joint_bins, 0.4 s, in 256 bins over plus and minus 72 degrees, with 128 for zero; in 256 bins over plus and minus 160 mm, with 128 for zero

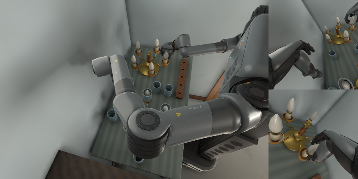R joints -9 36 -28 119 -6 -75 64, 467 -269 176, 0 -2 -100, 91 -42 0, 41, tips 17 18 124, 26 76 125, 6 76 124, -13 41 60. L joints 88 68 -94 102 102 -35 -5, 630 137 364, 0 -1 -100, -62 78 0, 76, tips 16 0 124, 28 -93 125, 6 -93 125, -13 -40 67. Torso joints 850. Base. Camera 252 499 1018, 30 -42 -86, -89 -46 -8

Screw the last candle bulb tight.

132 170 126 131 191 177 63 115 128 128 128 128 128 128 128 128 128 128 128 131 128 128 128 128 128 128 128 202 128 128 128 128 128 128 128 128 128 128 128 128 128 128 128 128
